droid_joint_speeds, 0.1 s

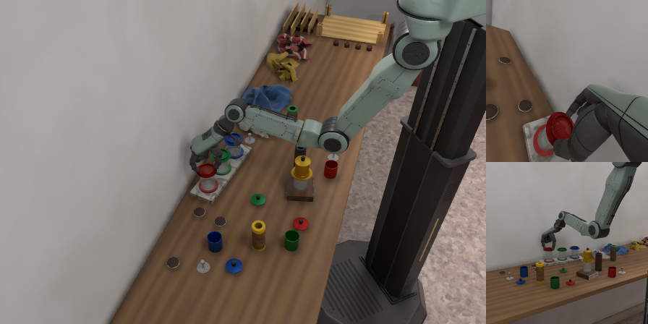R joints 39 20 82 17 -69 -28, 607 -331 974, 1 0 -100, 98 -21 1, 34, tips 20 20 149, 20 93 150, 8 54 75, -13 51 67. Torso joints 821. Base. Camera 902 842 2180, -25 -67 -70, -93 38 -3

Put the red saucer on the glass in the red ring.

[-0.01, 0.00, -0.10, 0.01, 0.10, -0.03, 0.83, 0.000, 0.000, 0.000, 0.000, 0.000, 0.000, 0.000, 0.000, 0.000, 0.000, 0.000, 0.000, 0.000, 0.000, 0.000, 0.00]
